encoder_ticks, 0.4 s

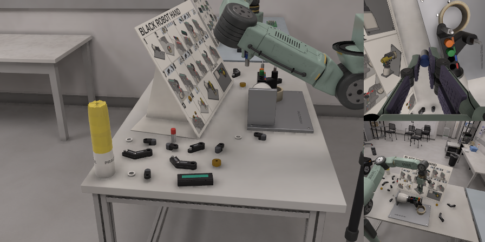R joints -7 115 75 102 63 98 7, 518 -353 201, 1 -2 -100, -96 30 -2, 14. Torso joints 619. Base. Camera 503 1105 609, 16 -89 -43, -99 -17 -2
1971,3352,2896,3209,2767,3160,2123,14,619,0,0,2048

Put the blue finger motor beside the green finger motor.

1907,3360,2839,3339,2720,3152,2063,0,619,0,0,2048
